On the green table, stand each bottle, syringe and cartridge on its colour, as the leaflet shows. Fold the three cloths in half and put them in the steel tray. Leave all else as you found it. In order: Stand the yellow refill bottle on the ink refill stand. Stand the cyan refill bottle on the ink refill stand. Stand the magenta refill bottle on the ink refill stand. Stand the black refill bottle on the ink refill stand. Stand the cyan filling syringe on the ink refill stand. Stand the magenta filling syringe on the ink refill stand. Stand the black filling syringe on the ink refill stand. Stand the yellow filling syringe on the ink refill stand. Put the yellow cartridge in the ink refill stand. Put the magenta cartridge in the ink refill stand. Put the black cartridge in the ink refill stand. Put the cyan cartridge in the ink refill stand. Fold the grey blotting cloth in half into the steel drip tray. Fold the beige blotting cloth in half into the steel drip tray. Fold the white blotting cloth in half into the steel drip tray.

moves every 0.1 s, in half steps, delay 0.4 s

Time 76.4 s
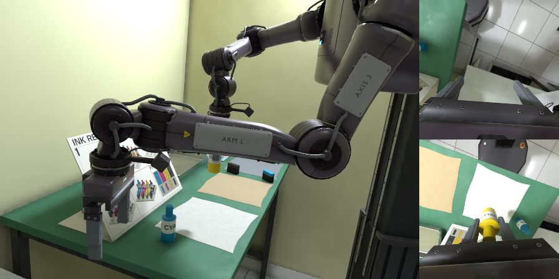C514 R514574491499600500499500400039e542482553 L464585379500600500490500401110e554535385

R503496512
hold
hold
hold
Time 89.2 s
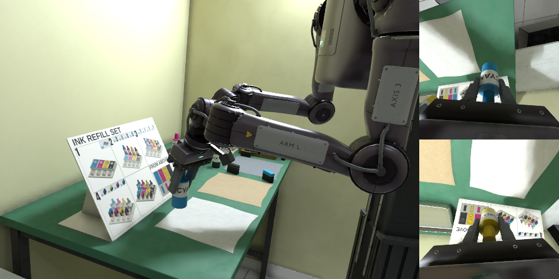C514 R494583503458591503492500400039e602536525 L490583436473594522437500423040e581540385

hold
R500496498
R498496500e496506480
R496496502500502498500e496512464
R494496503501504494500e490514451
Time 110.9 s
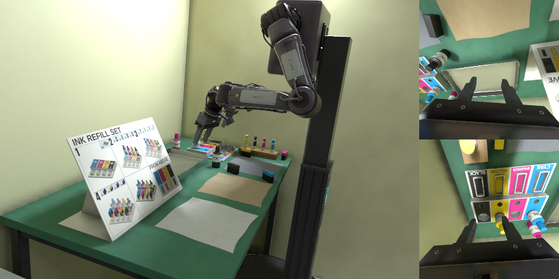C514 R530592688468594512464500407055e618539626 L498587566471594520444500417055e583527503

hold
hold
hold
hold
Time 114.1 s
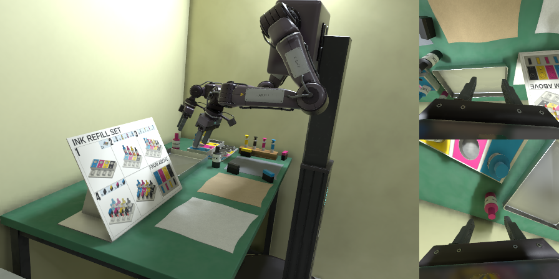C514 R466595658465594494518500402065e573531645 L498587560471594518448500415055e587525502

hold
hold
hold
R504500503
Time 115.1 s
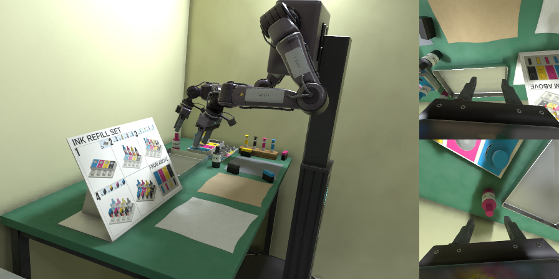C514 R464596657465593494518500402065e572530645 L498587560471594518448500415055e587525502

R502526502
R502534502498498502500
R502538500
R502542500
R502542500
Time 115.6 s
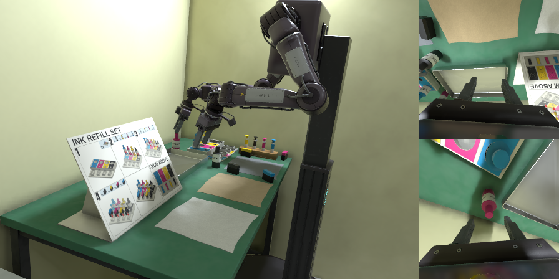C514 R464599657465594494518500402065e571530645 L498587560471594518448500415055e587525502

R502534500
R502526500
R502518500
R504512500
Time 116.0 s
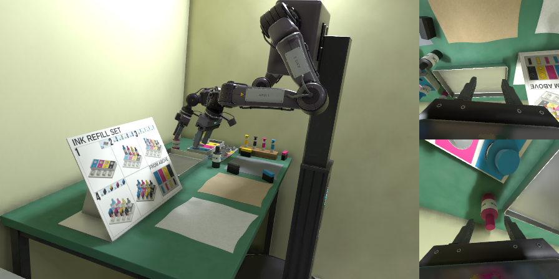C514 R464609657465593493519500402065e568528647 L498587560471594518448500415055e587525502

hold
hold
hold
hold
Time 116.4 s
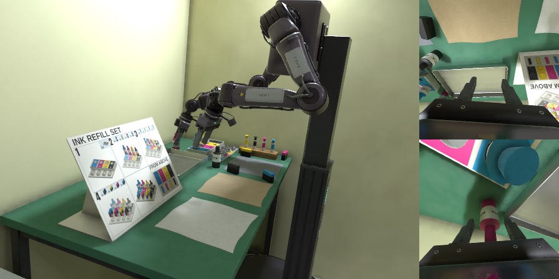C514 R464614657465593493519500402065e565526647 L498587560471594518448500415055e587525502

R502498502500500500495
hold
R502498500500500500495
R504498500
R504498500500500500495
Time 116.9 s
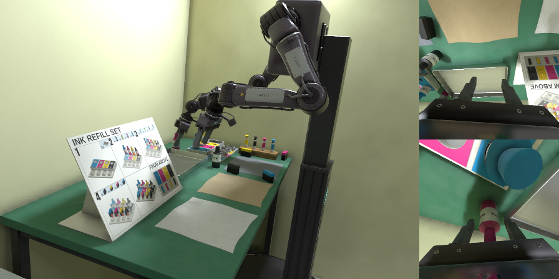C514 R464615657464593493519500402065e565526647 L498587560471594518448500415055e587525502

hold
R504498501500500500495
hold
hold
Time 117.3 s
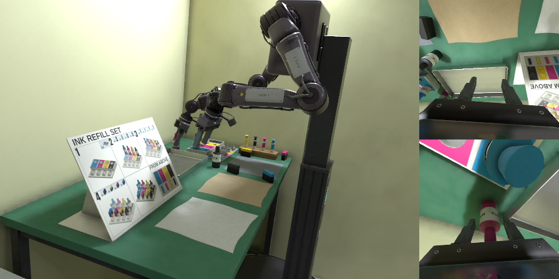C514 R464615657465593493519500402060e565526647 L498587560471594518448500415055e587525502

R502498500500500500495
hold
R502498500500500502495
hold
R504498501500500500495
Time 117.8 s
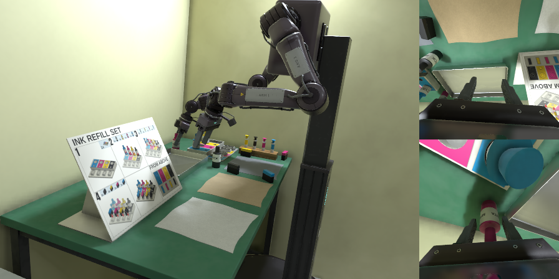C514 R464615657465593493519500402055e564526647 L498587560471594518448500415055e587525502

hold
R504496501500500500495
R504498500
R504498500500500500495
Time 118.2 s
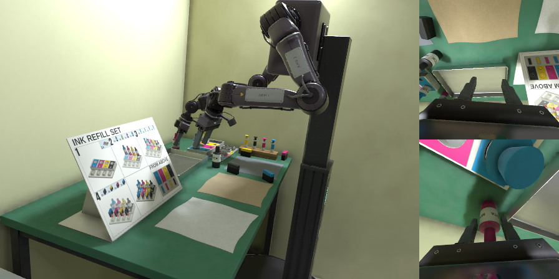C514 R464615657464593493519500402050e565526647 L498587560471594518448500415055e587525502

R502496500498500500495
hold
R502498502500500500495
R504500501500500500495
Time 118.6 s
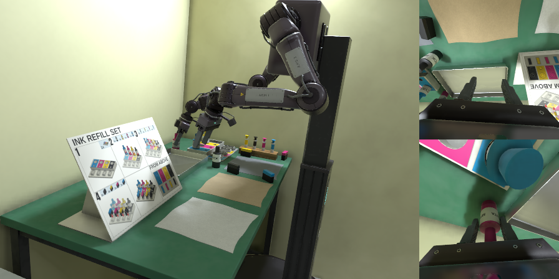C514 R464615657465593493519500402045e565526647 L498587560471594518448500415055e587525502

hold
R504498501500500500495
R502498502
R502498500500500502504
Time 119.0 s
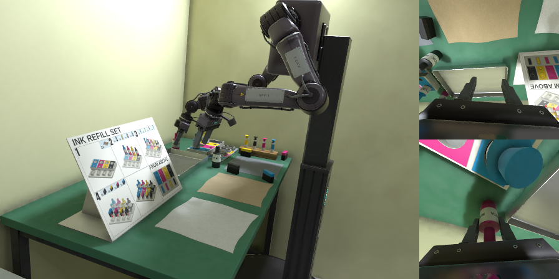C514 R464615657465593493519499402041e564525647 L498587560471594518448500415055e587525502

hold
hold
R504498501500500500500
hold
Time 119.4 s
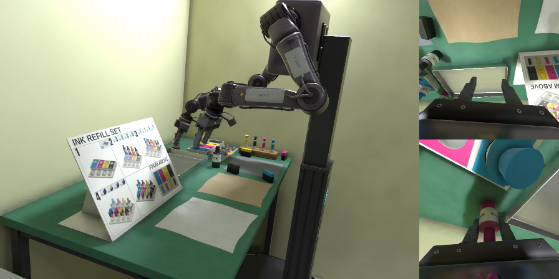C514 R464615657465593493519499402040e564526647 L498587560471594518448500415055e587525502

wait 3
R502488500
R504478501
R504462503500502500500
R507454505500504500500
R512452515500510500500
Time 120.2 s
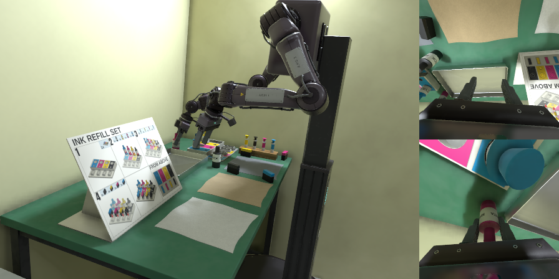C514 R464615657464593493519500402039e565526647 L498587560471594518448500415055e587525502

R521458524500516500500
R530470533500522500500
R535484542500526500500
R538492548500530500500
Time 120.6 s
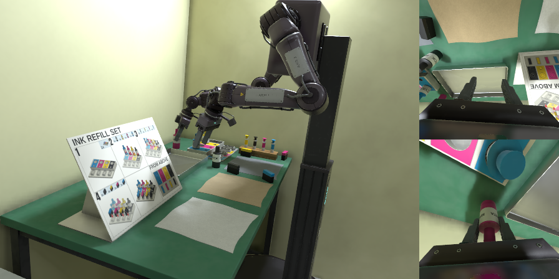C514 R465606658464593494517500401039e571530646 L498587560471594518448500415055e587525502

R538492548500532500500
R542494543500530500500
R543494537500526500500
R547496522500520500500
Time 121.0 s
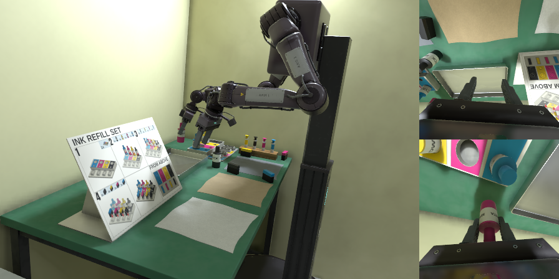C514 R471601666464593500499500400039e579534645 L498587560471594518448500415055e587525502

R552498510502514500500
R556502497502508500500
R557504489
R553508485
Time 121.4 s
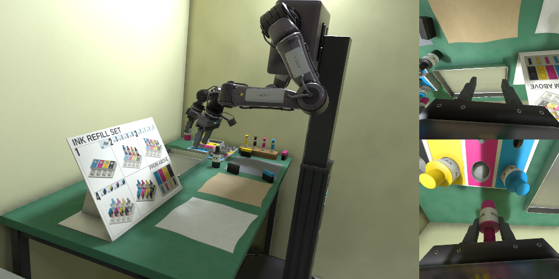C514 R480600675465593508477499403039e587537645 L498587560471594518448500415055e587525502

R545510486
R531512490
R518514496
R508512499
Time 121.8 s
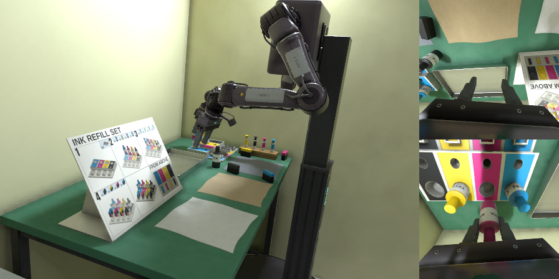C514 R492601674465593510472500404039e599540642 L498587560471594518448500415055e587525502

R504508500
hold
hold
hold
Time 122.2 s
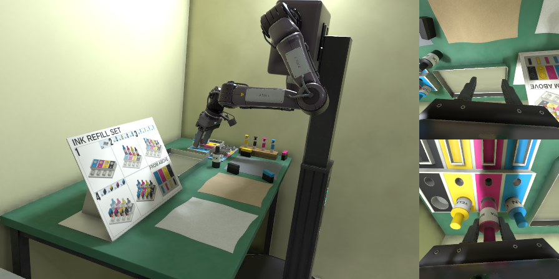C514 R497604672466593510472500404039e602540641 L498587560471594518448500415055e587525502

hold
R502500500
R500502500
R500502500
R500502500
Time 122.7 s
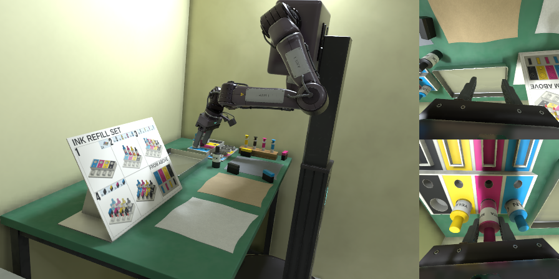C514 R497605672466593510472500404039e603540641 L498587560471594518448500415055e587525502

R502502500
R502502500
R504504500
R502504500
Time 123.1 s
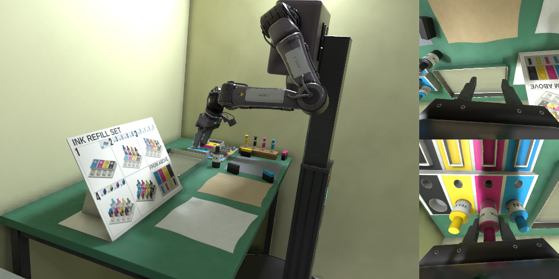C514 R497606672466593510472500404039e602540641 L498587560471594518448500415055e587525502

hold
R502500500
hold
hold
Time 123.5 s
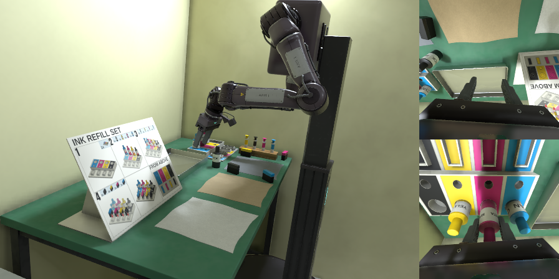C514 R497607672466593510472500404039e602540641 L498587560471594518448500415055e587525502

R504502500
R504508500
R502512502
R502514502
R502514500
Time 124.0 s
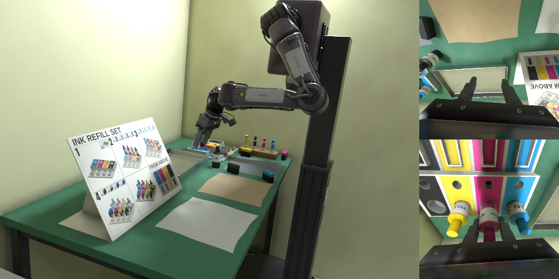C514 R497607672466593510472500404039e602540641 L498587560471594518448500415055e587525502

R502512500
R502510500
R502506500
hold
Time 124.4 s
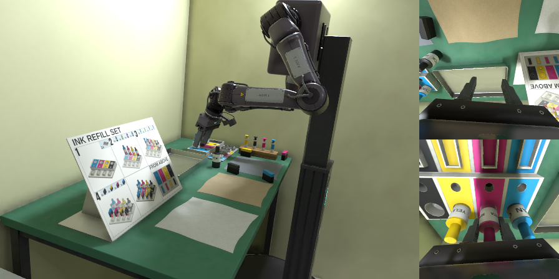C514 R497611672466593510472500404039e601540641 L498587560471594518448500415055e587525502

hold
hold
hold
hold
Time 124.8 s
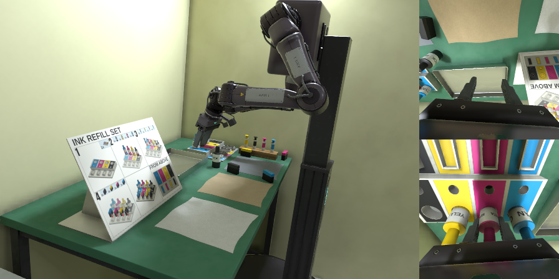C514 R497613672466593510472500404039e601540641 L498587560471594518448500415055e587525502

hold
hold
R502498498500500500510
R502498498500500500509
R502498500
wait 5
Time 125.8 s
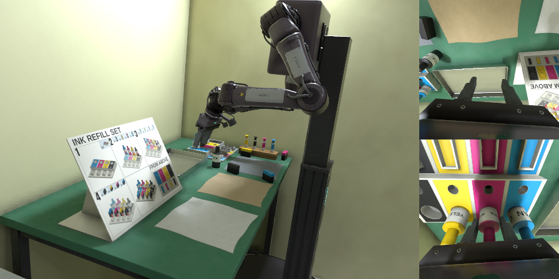C514 R497613672466593510472500404048e601540641 L498587560471594518448500415055e587525502

R506484499
R510466497
R517450492
R529442486
R542442479
R549452472
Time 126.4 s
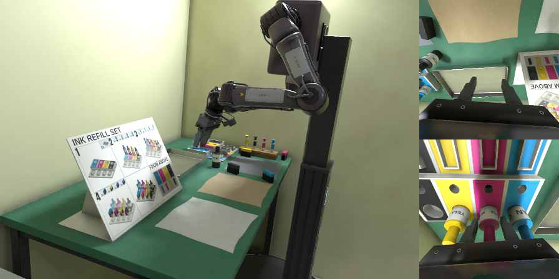C514 R498609672466593510472500404048e602540641 L498587560471594518448500415055e587525502

R541466475
R528476482
R515488492
hold
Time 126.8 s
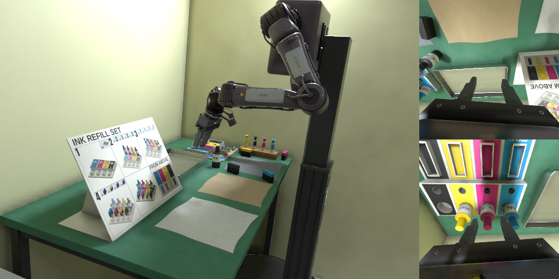C514 R506597667465593510472500404048e613541638 L498587560471594518448500415055e587525502

hold
hold
R505498489500498500517
R507498479500496500500
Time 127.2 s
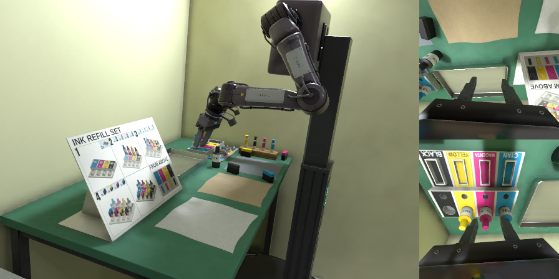C514 R510594665466593510472500404048e617540638 L498587560471594518448500415055e587525502

R511500462500494498500
R514500448498490498500
R516498434498486498500
R519498421500484498500
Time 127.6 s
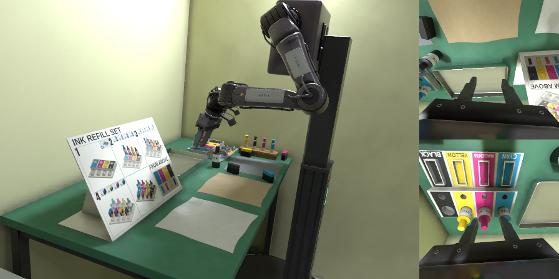C514 R510594662466593510474500404048e618540638 L498587560471594518448500415055e587525502

R520498417500482498500
R520500417500482496500
R520500415500484496500
R518498415500484498500
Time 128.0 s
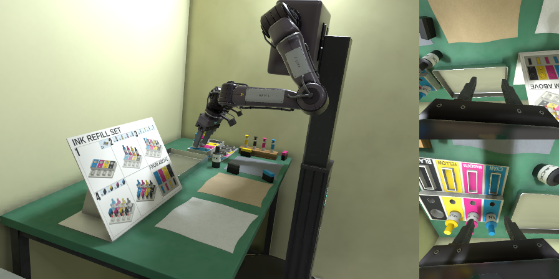C514 R513594648466594506483500401065e622539639 L498587560471594518448500415055e587525502

R516502417498484498500
R513504422498486498500
R507506429500488498500
R503508441500492500500
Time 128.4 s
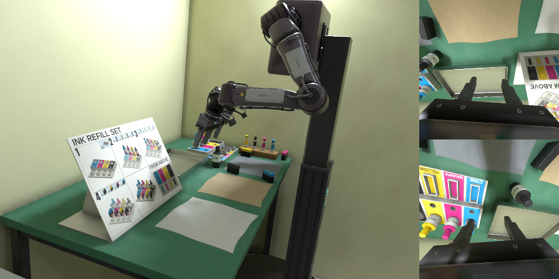C514 R517594629468595502496501400065e623539645 L498587560471594518448500415055e587525502

R501508460498494500500
R499504476
R501502488
R502500498
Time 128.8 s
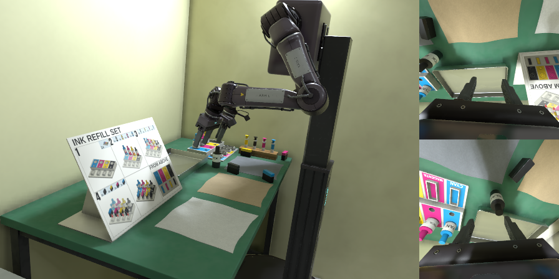C514 R518596612469595498506500400065e619539647 L498587560471594518448500415055e587525502

hold
hold
R502504500
R502510500
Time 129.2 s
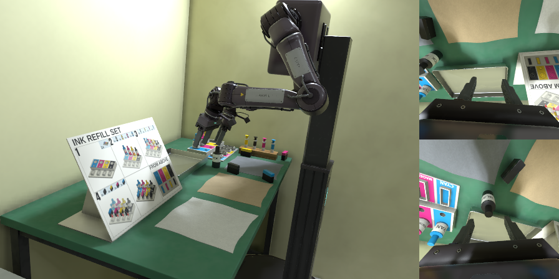C514 R518596610469595498507500400065e618540646 L498587560471594518448500415055e587525502

R502518500
R502524502
R502534502
R500540500
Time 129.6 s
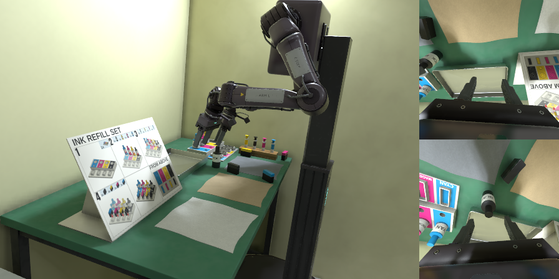C514 R518598610469595497506499400065e618540646 L498587560471594518448500415055e587525502

R502542500
R502542502
R502538502
R500528500
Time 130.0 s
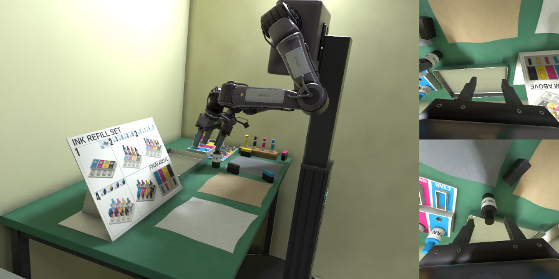C514 R518605610469595497507499400065e618540644 L498587560471594518448500415055e587525502

R500518500
R502512502
hold
hold
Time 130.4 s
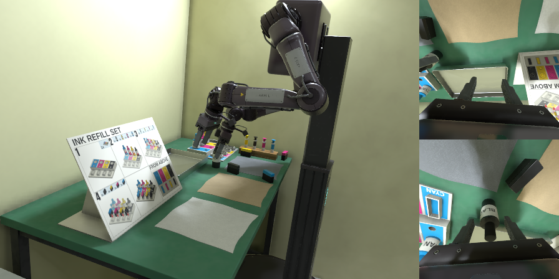C514 R517613610469595497506499400065e617540642 L498587560471594518448500415055e587525502

R504500500502500500500
hold
R502498502
R500498502500500502495
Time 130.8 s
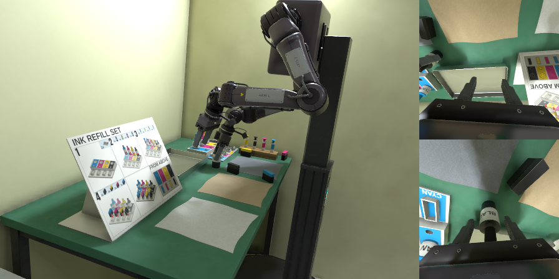C514 R517615610469595497506499400065e616540642 L498587560471594518448500415055e587525502

hold
R502498502500500500495
hold
R502498500500500500495
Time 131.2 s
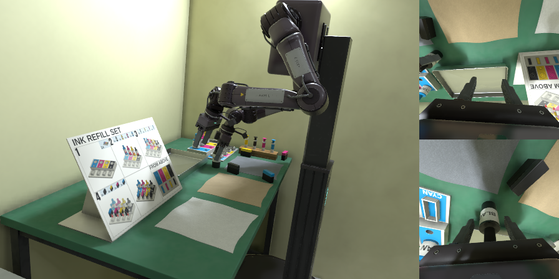C514 R518615610469595498506500400065e616540642 L498587560471594518448500415055e587525502

hold
R502500500498500500495
hold
hold
R502498502500500500495
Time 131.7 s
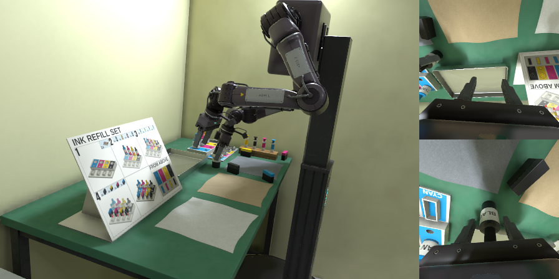C514 R518615610469595499506501400060e616540642 L498587560471594518448500415055e587525502

hold
R502498500500500500495
hold
R502500500500500502495
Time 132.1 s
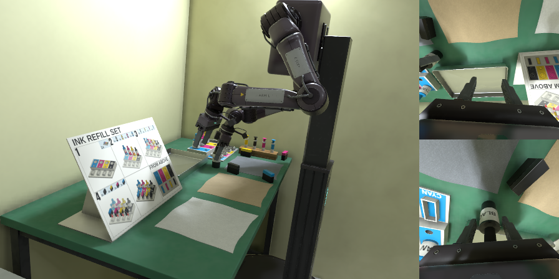C514 R517615610469595498506500400050e616540642 L498587560471594518448500415055e587525502

hold
R504500501500500500495
hold
R502498502500500500495
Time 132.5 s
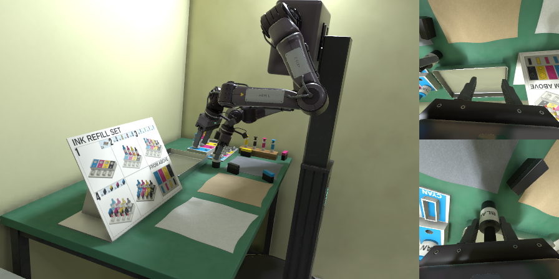C514 R517615610469595498506500400040e616540642 L498587560471594518448500415055e587525502

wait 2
R502490500500500500504
R502478502
R503464506
R503454512500502500500
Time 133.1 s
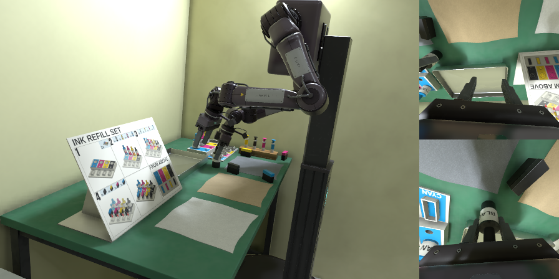C514 R517615610469595498506500400039e616540642 L498587560471594518448500415055e587525502

R505452526500506500500
R507458543500508500500
R508472562500512500500
R507482576500516500500
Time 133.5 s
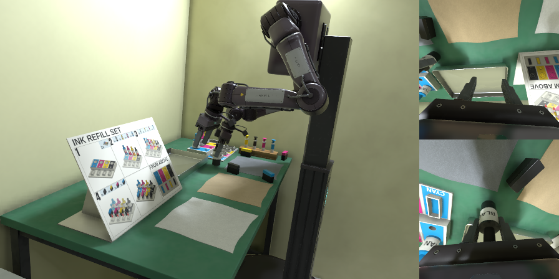C514 R518609611469595498506500400039e618540644 L498587560471594518448500415055e587525502

R508488582500518500500
R510492583502518500500
R510492585502516500500
R511492587500516500500
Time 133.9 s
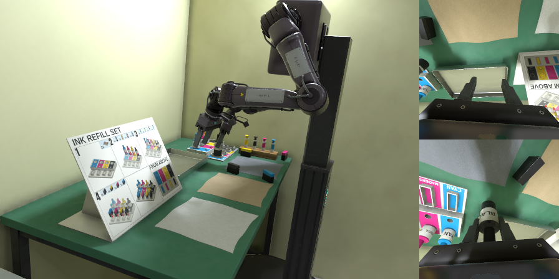C514 R519602622469595500499500400039e623539645 L498587560471594518448500415055e587525502

R509492586500518500500
R508492584500518500500
R510492583500516500500
R510494585502514500500
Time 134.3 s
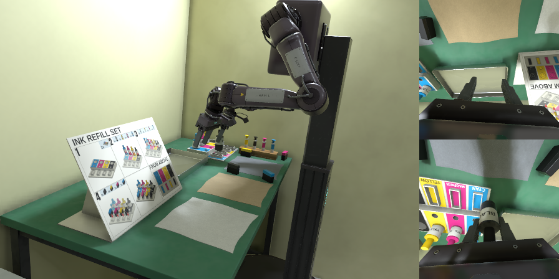C514 R520600641470595505486500401039e627538641 L498587560471594518448500415055e587525502

R510494585502510500500
R510496585500508502500
R510498583500508502500
R508498584500506500500
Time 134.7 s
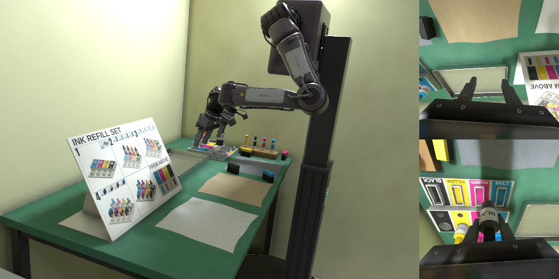C514 R522599660471595508473500404039e626539636 L498587560471594518448500415055e587525502

R506498582502504500500
R501500574502504500500
R490502566500504500500
R477502555
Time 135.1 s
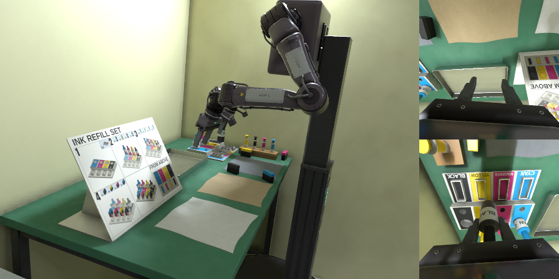C514 R524598679471595510467500406039e619540632 L498587560471594518448500415055e587525502

R463504543500502500500
R456508534
R459512523
R466514518
